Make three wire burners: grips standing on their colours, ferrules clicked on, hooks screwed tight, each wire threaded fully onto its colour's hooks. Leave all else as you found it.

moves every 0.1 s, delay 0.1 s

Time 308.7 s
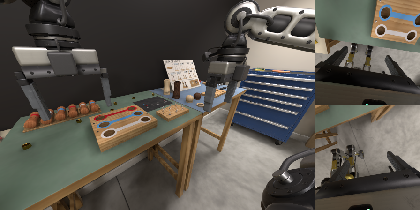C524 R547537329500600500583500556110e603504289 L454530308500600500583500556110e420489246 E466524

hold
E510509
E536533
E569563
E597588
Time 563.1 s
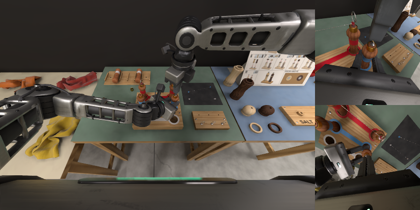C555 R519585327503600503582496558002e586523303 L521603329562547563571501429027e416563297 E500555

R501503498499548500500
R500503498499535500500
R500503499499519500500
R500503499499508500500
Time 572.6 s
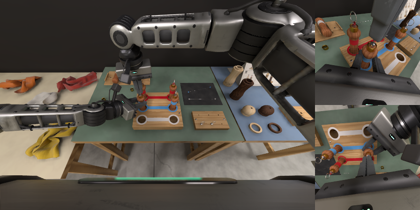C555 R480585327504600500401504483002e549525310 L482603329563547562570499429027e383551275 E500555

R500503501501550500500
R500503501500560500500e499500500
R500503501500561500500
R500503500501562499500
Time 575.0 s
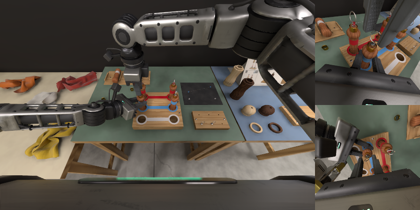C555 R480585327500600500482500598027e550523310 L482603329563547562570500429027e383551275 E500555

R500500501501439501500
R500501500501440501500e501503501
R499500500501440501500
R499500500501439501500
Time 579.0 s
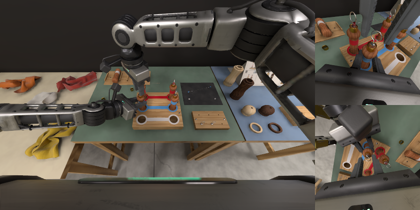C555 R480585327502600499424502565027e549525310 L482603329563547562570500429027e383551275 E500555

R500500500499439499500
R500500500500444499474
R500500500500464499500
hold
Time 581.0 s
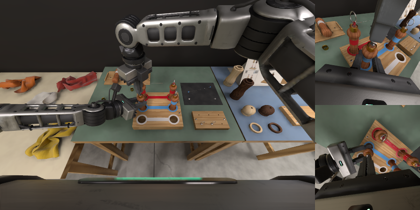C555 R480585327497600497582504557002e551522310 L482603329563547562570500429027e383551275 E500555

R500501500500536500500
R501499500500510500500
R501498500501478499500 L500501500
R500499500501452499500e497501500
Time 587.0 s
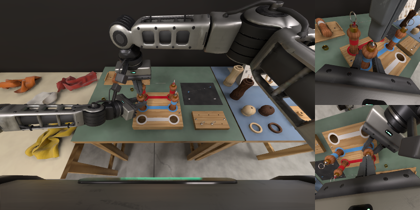C555 R480585327504600499400504507002e548526310 L482603329563547562570500429027e383551275 E500555

R500503499500561500500
R500503499500561500500e503499500
R500503500500561500500
R499503500500562499500
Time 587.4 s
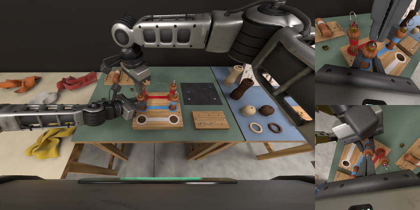C555 R480585327502600496452504588002e549525310 L482603329563547562570500429027e383551275 E500555

R499503500500562499500e501499500
R499503500500561500500
R500503500500561500500e504496500
R500503501500561500500
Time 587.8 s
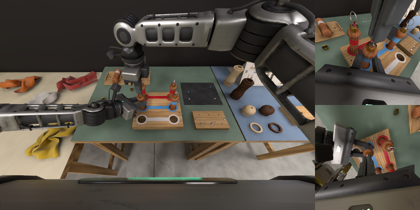C555 R480585327499600496528504596002e550524310 L482603329563547562571500429027e383551275 E500555

R500503501500562499500
R500503501500562499500e500496500
R500503501500557500525
R500502500500536500500
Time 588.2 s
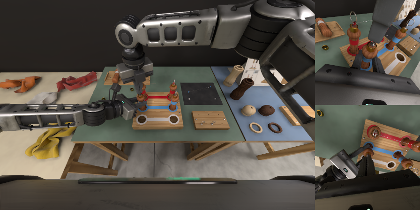C555 R480586327496600499596504529023e551522310 L482603329563547562570500429027e383551275 E500555

R500499500500514500500
L499500500
hold
hold
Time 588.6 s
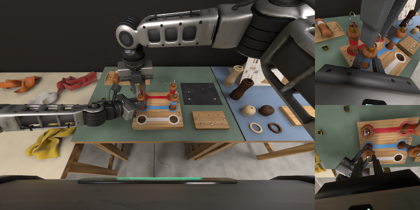C555 R480586327496600499599504517027e551522310 L482603329563547562570500429027e383551275 E500555

hold
R501499500500475499500
R501499500500450499500e497501500
R500500500501440499500
R501501500501439499500
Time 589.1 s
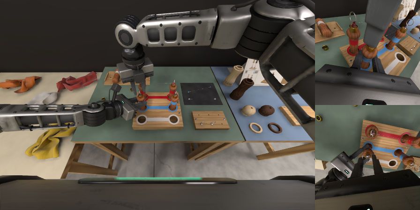C555 R480585327498600498581503559027e551523310 L482603329563547562570500429027e383551275 E500555

R501501500501439499500e497502500
R500500500502439499500
R500499500502439500500
R500500500501439500500e502502500
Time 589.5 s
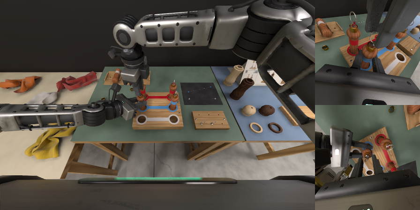C555 R480585327500600499515501599027e550523310 L482603329563547562570500429027e383551275 E500555

R500500501501439501500
R499500500501439501500
R500500500501440501500e504501500
R500500500501440501500
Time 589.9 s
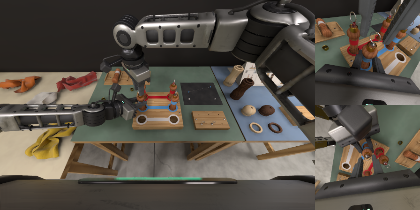C555 R480585327499600501432499573027e551525310 L482603329563547562570500429027e383551275 E500555

R499500500501439501500
R499501499500443502474
R500500500500464501500e502500500
hold
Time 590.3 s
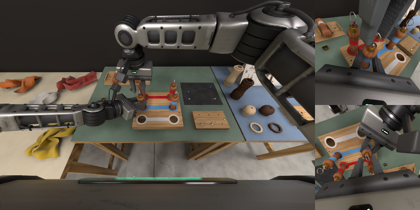C555 R480585327496600499401496488002e552526310 L482603329563547562570500429027e383551275 E500555

R500500500500498500500
R500501500500504500500
R500501501500525500500
R500502501500547500500
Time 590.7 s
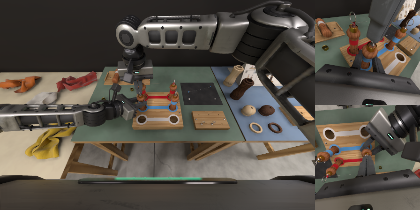C555 R480585327496600499401496490002e552526310 L482603329563547562570500429027e383551275 E500555

R500503501500558500500e499498500
R501503500500561499500
R501503500500561499500
R501503500500561499500e498496499
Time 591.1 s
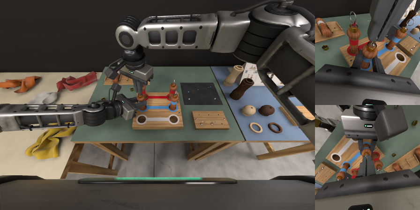C555 R480585327497600502419496559002e552525310 L482603329563547562570500429027e383551275 E500555

R501503500500561500500
R501503500500561500500
R501503500500561499500e493497500
R501503500500561499500
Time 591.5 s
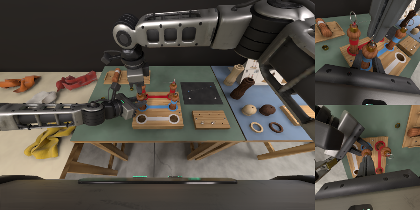C555 R480584327500600504507496600002e550523310 L482602329563547562571500429027e383550275 E500555

R501503500500561500500
R501503500500561500500e497497499
R500503500499561500500
R500503500499559500500
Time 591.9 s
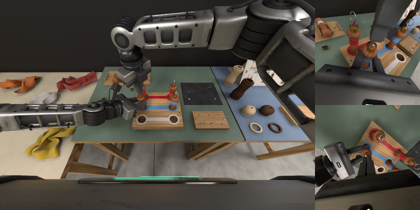C555 R480585327503600503575496566002e549522310 L482603329563547562570500429027e383551275 E500555

R500503500500548500500
R500503500500534500500
R500502500500519500500
hold
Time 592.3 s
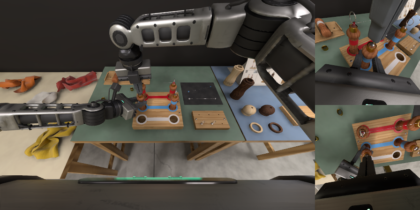C555 R480585327504600500600496500002e548522310 L482603329563547561569500428027e383551275 E500555

hold
hold
R500503501500513500500e499498500
R500503501500523500500
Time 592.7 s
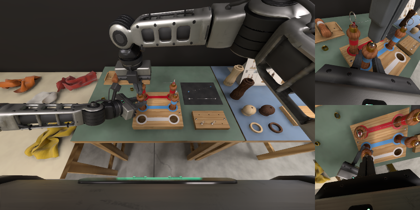C555 R480585327504600500600496496002e548522310 L482603329563547562570500428027e383551275 E500555

R500503501500518500500
R501503501500509500500
hold
hold
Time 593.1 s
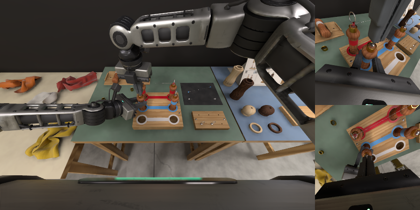C555 R480586327504600499597496478002e548522310 L482603329564547561569500427027e383551275 E500555

L499500500500497500523
hold
hold
hold
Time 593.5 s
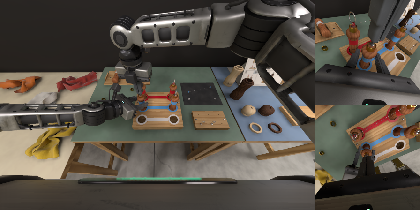C555 R481586327504600499597496475002e548522310 L482603329563547562570500428050e383551275 E500555

R500502500500499500500
R500501500500494500500
R500500501500488500500
R500500501500485500500
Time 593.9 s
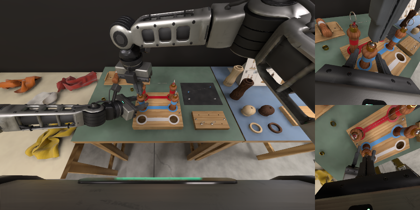C555 R481586327504600499598496480002e548522310 L482603329562547562571500429050e383551275 E500555

R500500500500486500500
R500500500500492500500
R500499500500497500525
hold
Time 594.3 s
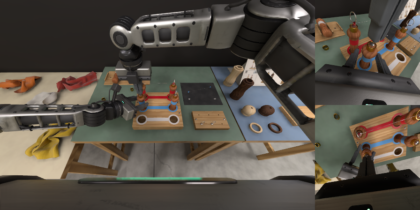C555 R481586327504600500600496496007e548522310 L482603329562547563571500429050e383551275 E500555

hold
hold
hold
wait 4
R500495500 L497497496
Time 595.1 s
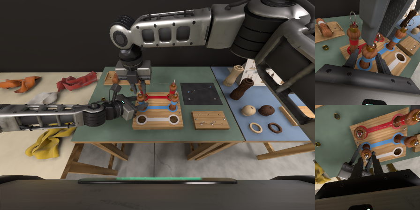C555 R481585327504600500600496496027e548522310 L482603329562547562571500429050e383551275 E500555

R501489500500500500488 L492493492
R505483502500497500500e504488499 L484489486498500502500
R511480505500494500500 L476486482496501504500
R519485509500490500500 L471485484493501508500
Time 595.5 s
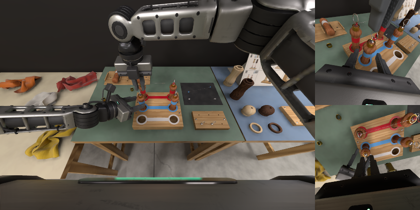C555 R482580328504600500600496499015e549520310 L477600324561550561571500429050e380548271 E500555

R525492511499486500500 L469486487490501511500
R529496512499484500500 L469487490488501513500
R528498512499484500500 L469488491487501514500
R527500511500485500500 L470488492487501515500
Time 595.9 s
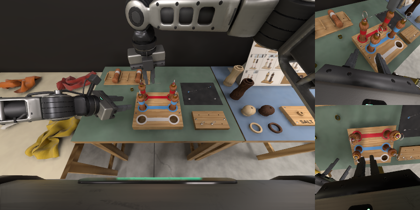C555 R494576333504600500597496522015e560518309 L462593319551570551570501428050e373530261 E500555

R527501512500486500500 L470489492486502515500
R533501515500482500500 L464487490483502518500
R542501519499477500500e530500494 L454482487479502523500
R547502520499474500500 L448478486477503525500
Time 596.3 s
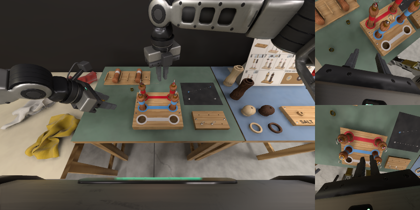C555 R509577339503600500588497548015e572519308 L446587314530590530567502426050e372524257 E500555

R548504521500474500500 L448477485477503525500
R547510520500474500500 L457480488481502521500
R546515520499475500500 L469485492486501515500
R544521519499475500500 L482492495492501509500
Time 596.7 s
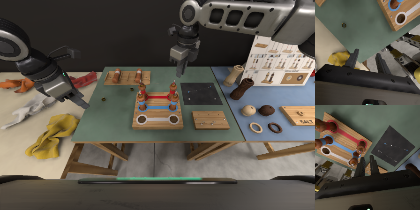C555 R527579347502600501567498574015e582521304 L430579309505600506565501424050e373520258 E500555

R542525519500476500500e518511492 L492496499
R542527518500477500500e516510492 L498499500
R541527518500477500500
R541528518500477500500
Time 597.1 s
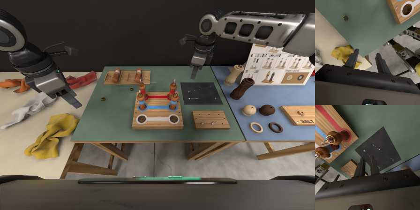C555 R547591356501600501534499594015e592527300 L427577308500600501564501423050e373518259 E500555

R541528518500477500500
R542528518500477500500
R541528518500477500500
R540527517500477500500
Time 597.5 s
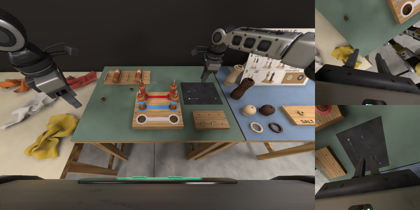C555 R565603363501600500501500600015e594534299 L427577309500600501564501423050e373518260 E500555

R537526516500478500500
R530521513500483500500e490510505
R520514510500488500500
R511507506501493500500
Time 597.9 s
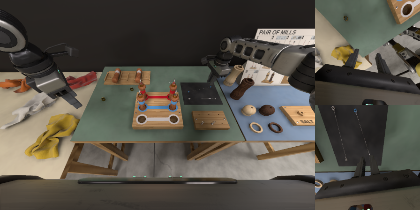C555 R578613369500600500476500597015e590540300 L427578309500600501564501423050e373518260 E500555

hold
hold
R499499500500500500500
hold
hold
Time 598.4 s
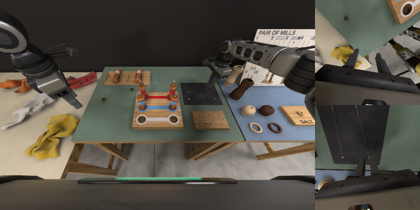C555 R579614369500600500473500596015e590541300 L427578309500600501564501423050e373518260 E500555

R498507501
R497515501
R497520501
R498521501
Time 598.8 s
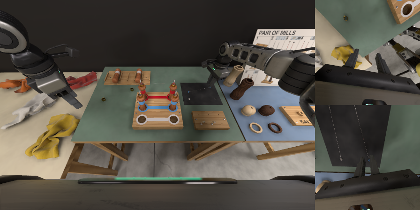C555 R579619370500600500473500596015e588544301 L427578309500600501564501423050e373518260 E500555

R498517500
R500510500
R500504501
R500502500
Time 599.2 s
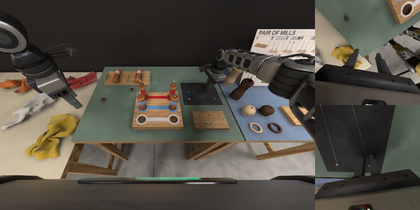C555 R578623370500600500473500596015e586546302 L427578309500600501564501423050e373518260 E500555

hold
hold
hold
R500502500500500500485
hold
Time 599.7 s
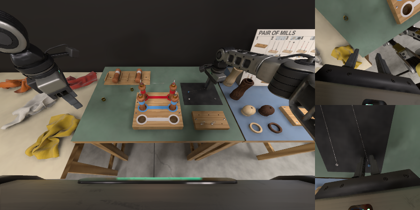C555 R578623370500600500473500596015e586546302 L427578309500600501564501423050e373518260 E500555

hold
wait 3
R500499500
R500496500
R501489500500499500500
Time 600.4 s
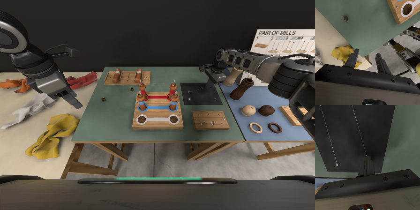C555 R578623370500600500473500596000e586546301 L427578309500600501564501423050e373518260 E500555

R501482500
R501476498500500500500
R501474495
R502477489500502500500e520483492
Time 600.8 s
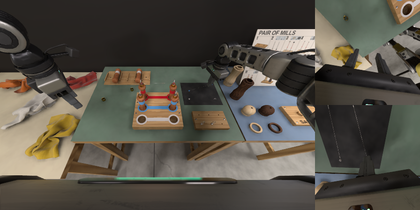C555 R578615369500600500473500596000e591541300 L427578309500600501564501423050e373518260 E500555

R504483481500503500500
R507491473499504500500
R508497467499505500500
R508500464500506500500
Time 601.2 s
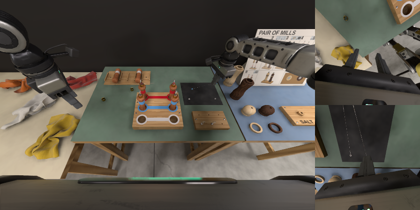C555 R580609360501600500478500597000e603536292 L427578309500600501564501423050e373518260 E500555

R509500463500506501500
R509500462499506501500
R509501463499506500500
R508501463500506500500e520494473
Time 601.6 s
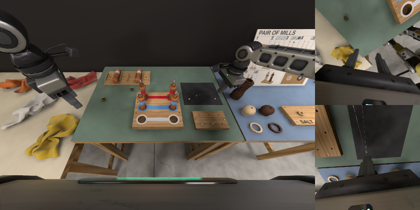C555 R584609344500600500487500599000e615535279 L427578309500600501564501423050e373518260 E500555

R508501463500505500500
R508500464499505500500
R508502465499505500500
R507506470499505500500
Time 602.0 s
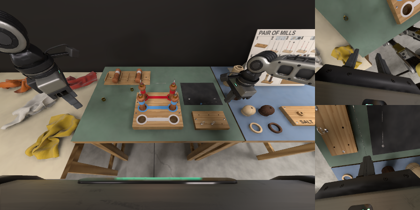C555 R588609328500600500495500600000e622533267 L427578309500600501564501423050e373518260 E500555

R505510477500504500500
R504514486
R502517493
R501517497499500500500
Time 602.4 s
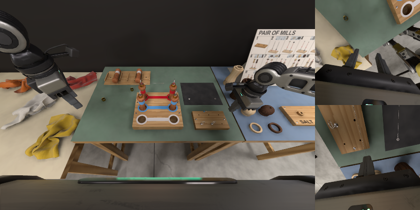C555 R590614320501600500499500600000e624534261 L427578309500600501564501423050e373518260 E500555

R500515500
R500510501
R500505501
R500502500
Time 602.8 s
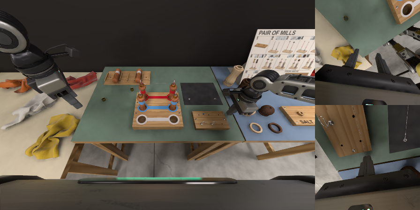C555 R590619320500600500499500600000e623536263 L427578309500600501564501423050e373518260 E500555

hold
hold
R500501500500500500512
hold
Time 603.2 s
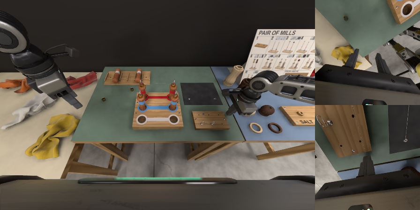C555 R590620320500600500499500600005e623536263 L427578309500600501564501423050e373518260 E500555

hold
hold
R500501500
R500504500500500499500
R500507500500500498500
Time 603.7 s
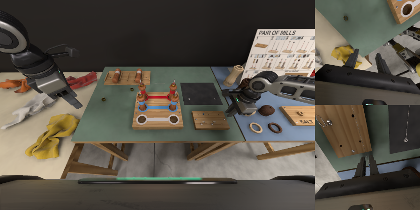C555 R590620320500600500499500600012e623536263 L427578309500600501564501423050e373518260 E500555

R500507500501500498500
R500505499501500498500
R500503499
hold
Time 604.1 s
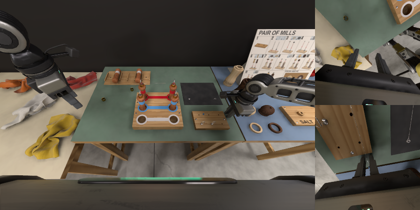C555 R590623319503600500499500600012e623537264 L427578309500600501564501423050e373518260 E500555

hold
R500500500500500500488
hold
hold
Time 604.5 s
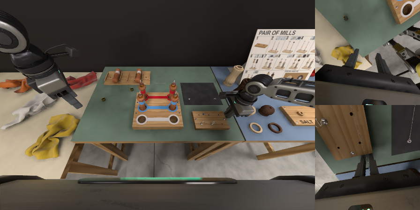C555 R590623319504600500499500600000e623537264 L427578309500600501564501423050e373518260 E500555

hold
R500499500
R500494500
R500488500
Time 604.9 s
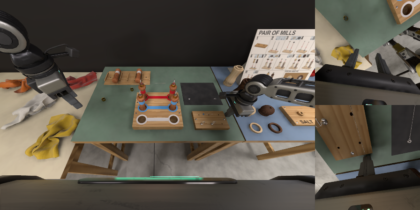C555 R590623319504600500499500600000e623537264 L427578309500600501564501423050e373518260 E500555

R500482500
R501478500
R500478500
R500480500
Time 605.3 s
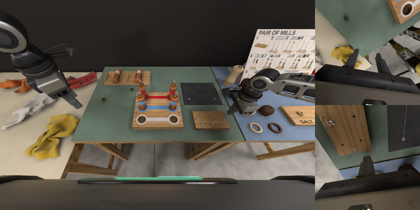C555 R590614319504600501499499600000e624534261 L427578309500600501564501423050e373518260 E500555

R500488500
hold
R500500500
hold
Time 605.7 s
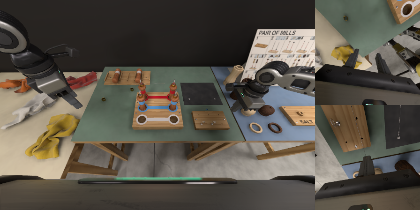C555 R590610319504600500499500600000e624534261 L427578309500600501564501423050e373518260 E500555

hold
R500497500
R500492500
R500482500
R500474500
